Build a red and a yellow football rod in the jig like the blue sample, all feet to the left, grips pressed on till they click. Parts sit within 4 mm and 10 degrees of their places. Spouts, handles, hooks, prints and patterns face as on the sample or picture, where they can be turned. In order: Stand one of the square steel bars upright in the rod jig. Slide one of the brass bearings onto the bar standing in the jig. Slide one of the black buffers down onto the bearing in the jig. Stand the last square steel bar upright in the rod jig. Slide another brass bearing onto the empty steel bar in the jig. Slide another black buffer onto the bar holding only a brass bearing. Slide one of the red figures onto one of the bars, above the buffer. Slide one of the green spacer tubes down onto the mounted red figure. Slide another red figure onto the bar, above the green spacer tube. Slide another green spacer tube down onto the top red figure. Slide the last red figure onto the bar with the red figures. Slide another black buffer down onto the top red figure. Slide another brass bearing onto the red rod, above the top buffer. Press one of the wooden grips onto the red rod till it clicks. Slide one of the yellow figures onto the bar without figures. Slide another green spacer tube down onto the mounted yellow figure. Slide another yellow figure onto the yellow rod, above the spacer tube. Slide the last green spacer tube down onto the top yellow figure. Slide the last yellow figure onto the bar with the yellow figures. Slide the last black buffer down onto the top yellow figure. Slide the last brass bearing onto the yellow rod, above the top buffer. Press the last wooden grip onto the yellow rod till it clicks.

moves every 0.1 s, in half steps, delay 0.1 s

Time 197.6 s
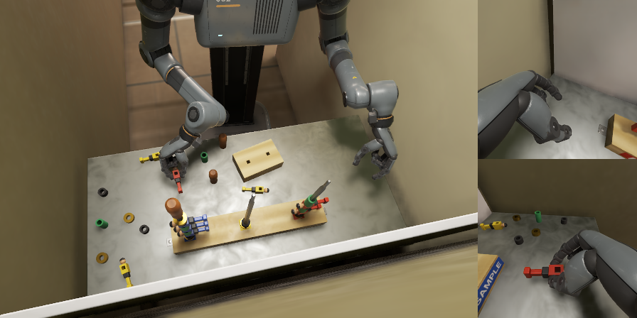C565 R462718333510582444401512499005t516530623i525559625m506544565r487541558e439693437 L607702334461582459417487555032t517487623i527420625m506456575r487460566e594690452

R554448471494464498500e480498469
R557444468494462498500e489502462
R561440468494462498500e497504458
R561434468495464496500e500502451
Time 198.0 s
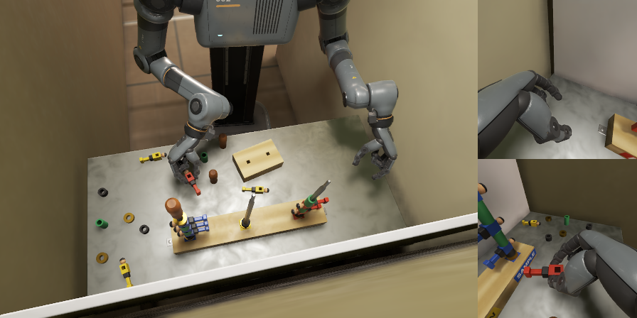C565 R474706327527580446405512471005t516530623i525559625m506544564r487542557e436693430 L607702334461582459417487555032t517487623i527420625m506456575r487460566e594690453

R560428471495464496500e503502448
R559424473495464496500e506500445
R556420476495464496500e509498442
R553416478496464494500e512496436
